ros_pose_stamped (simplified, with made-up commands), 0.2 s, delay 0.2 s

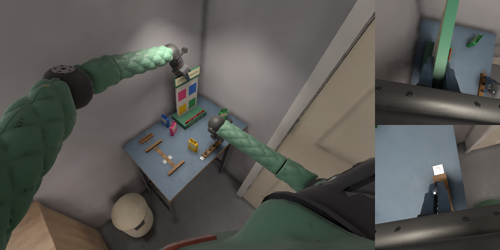R 634 -449 839, 16 -29 -94, -93 -37 -4, 4. L 937 -365 1105, 17 -46 -87, -94 -34 0, 15. Base. Head -23 49. Camera 134 -36 1694, 60 -25 -76, -39 -92 0
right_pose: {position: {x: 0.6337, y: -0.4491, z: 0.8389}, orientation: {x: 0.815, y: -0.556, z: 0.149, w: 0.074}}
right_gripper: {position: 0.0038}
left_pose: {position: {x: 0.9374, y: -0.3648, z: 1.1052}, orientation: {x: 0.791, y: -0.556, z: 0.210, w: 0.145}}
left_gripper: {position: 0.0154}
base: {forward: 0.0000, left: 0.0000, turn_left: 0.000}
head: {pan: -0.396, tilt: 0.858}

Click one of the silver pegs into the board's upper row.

right_pose: {position: {x: 0.6704, y: -0.4392, z: 0.8867}, orientation: {x: 0.781, y: -0.574, z: 0.245, w: -0.020}}
right_gripper: {position: 0.0000}
left_pose: {position: {x: 0.9371, y: -0.3662, z: 1.0968}, orientation: {x: 0.792, y: -0.556, z: 0.208, w: 0.146}}
left_gripper: {position: 0.0000}
